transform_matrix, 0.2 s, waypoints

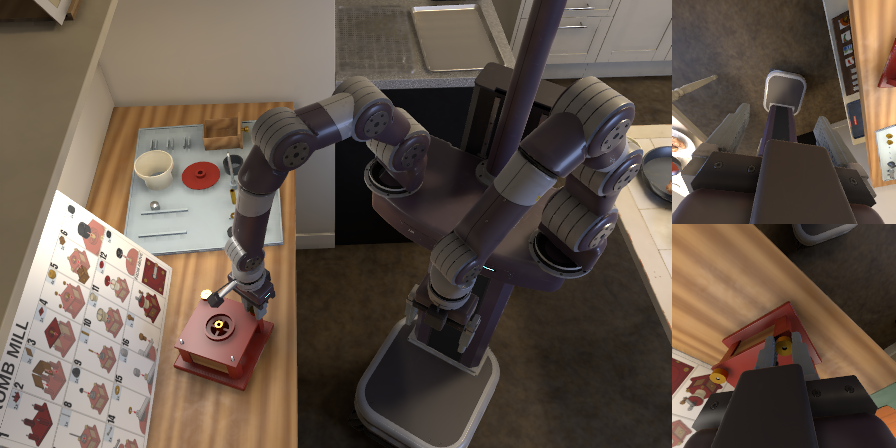R 394 -348 110, 0 -1 -100, 11 99 -1, 23. L 346 56 336, 0 0 -100, 0 -100 0, 94. Base. Camera 883 174 1292, -53 -33 -78, -53 85 0
right matrix: -0.994 0.108 0.004 0.394 0.108 0.994 -0.008 -0.348 -0.005 -0.007 -1.000 0.110; gripper: 0.023
left matrix: 1.000 0.000 -0.001 0.346 0.000 -1.000 0.000 0.056 -0.001 0.000 -1.000 0.336; gripper: 0.094
base: 0.000 0.000 0.000

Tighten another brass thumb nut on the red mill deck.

right matrix: -0.979 0.202 0.004 0.394 0.202 0.979 0.000 -0.347 -0.004 0.001 -1.000 0.110; gripper: 0.019
left matrix: 1.000 0.000 -0.002 0.346 0.000 -1.000 -0.001 0.056 -0.002 0.001 -1.000 0.336
